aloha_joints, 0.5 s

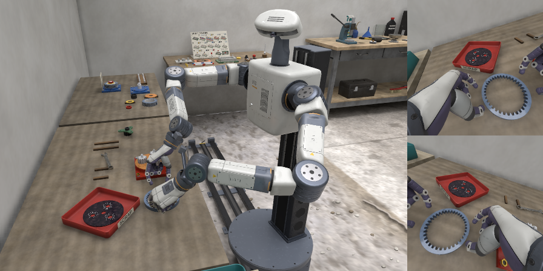R joints 91 15 -110 94 -134 60 -60, 601 51 39, 6 37 -93, 97 -26 -4, 24, tips 15 17 124, 21 78 125, 6 35 76, -9 33 67, -19 34 60. L joints 54 49 -58 92 65 -54 39, 629 202 41, -7 -37 -93, -100 9 4, 24, tips 15 -17 124, 21 -77 125, 6 -34 76, -9 -33 67, -20 -35 60. Torso joints 611. Base. Camera 835 1022 705, -36 -83 -44, -92 40 -1
[0.950, 0.850, -1.008, 1.604, 1.134, -0.944, 0.689, 0.25, 0.015, -0.017, 0.124, 0.021, -0.077, 0.125, 0.006, -0.034, 0.076, -0.009, -0.033, 0.067, -0.020, -0.035, 0.060, 1.580, 0.269, -1.922, 1.634, -2.340, 1.039, -1.044, 0.25, 0.015, 0.017, 0.124, 0.021, 0.078, 0.125, 0.006, 0.035, 0.076, -0.009, 0.033, 0.067, -0.019, 0.034, 0.060, 0.611, 0.000, 0.000, 0.000]

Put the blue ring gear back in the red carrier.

[0.918, 0.846, -1.014, 1.593, 1.117, -0.909, 0.683, 0.25, 0.015, -0.017, 0.124, 0.021, -0.077, 0.125, 0.006, -0.034, 0.076, -0.010, -0.033, 0.067, -0.019, -0.035, 0.061, 1.547, 0.261, -1.935, 1.613, -2.376, 1.023, -1.028, 0.25, 0.016, 0.017, 0.124, 0.021, 0.078, 0.125, 0.006, 0.034, 0.076, -0.009, 0.033, 0.067, -0.019, 0.034, 0.060, 0.612, 0.000, 0.000, 0.000]
